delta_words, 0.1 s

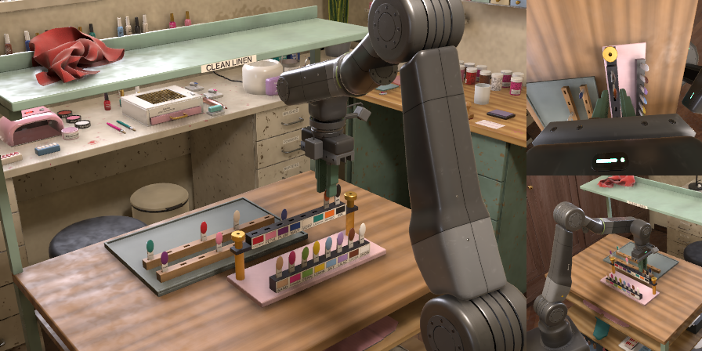R 113 561 1242, 0 100 0, 58 0 -81, 19. Base. Camera 706, -1 39 92, 100 3 0

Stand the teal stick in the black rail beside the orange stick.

R left 4 up 25 near 1 tipaway 0 B500500500
